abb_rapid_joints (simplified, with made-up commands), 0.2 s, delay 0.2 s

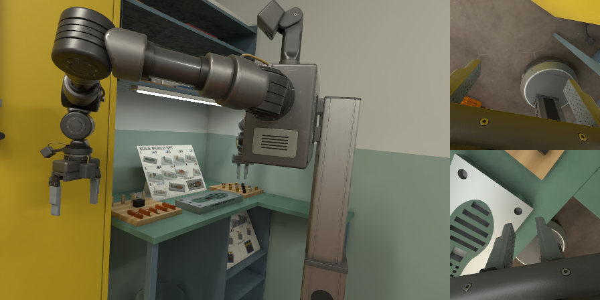R joints 106 87 -124 112 -73 -6 -9, 328 -564 134, 0 0 -100, -84 -54 0, 28. L joints 101 45 -118 99 -69 5 143, 519 362 170, 0 0 -100, 0 -100 0, 110. Torso joints 868. Base. Camera -79 934 409, 32 -94 -9, -94 -33 8
T_ROB_R: MoveAbsJ [106.0,87.4,-123.6,111.7,-73.1,-5.7,-9.4], v10, fine, tool0;
T_ROB_R: g_MoveTo 28.2;
T_ROB_L: MoveAbsJ [101.2,45.3,-117.6,99.4,-69.3,4.6,143.0], v10, fine, tool0;
T_ROB_L: g_MoveTo 110.0;
Set_torso [868.1];
Set_base [0.0,0.0,0.0];

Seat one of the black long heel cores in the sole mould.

T_ROB_R: MoveAbsJ [103.3,87.9,-123.3,102.9,-70.3,-3.6,0.9], v200, fine, tool0;
T_ROB_L: MoveAbsJ [101.2,45.3,-117.6,99.4,-69.3,4.6,143.1], v10, fine, tool0;
